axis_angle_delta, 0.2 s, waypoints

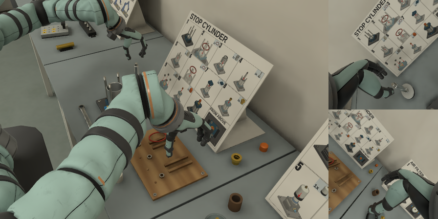R 473 -330 211, 0 0 -100, 100 0 0, 66, tips 12 0 105, 20 79 105, 5 78 105. L 578 187 143, 0 0 -100, -100 0 0, 33, tips 12 -17 105, 20 -63 105, 5 -62 105. Camera 221 -711 687, 36 68 -64, 88 -47 0

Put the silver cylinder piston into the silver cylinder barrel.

right position: 0.0 0.0 0.0; gripper: 6.6; thumb: 0.0 0.0 0.0; index: 0.0 0.0 0.0; middle: 0.0 0.0 0.0
left position: 0.0 0.0 -0.9; rotation: -0.87 0.43 0.24 0.1; gripper: 3.4; thumb: 0.0 0.0 0.0; index: 0.0 0.0 0.0; middle: 0.0 -0.1 0.1
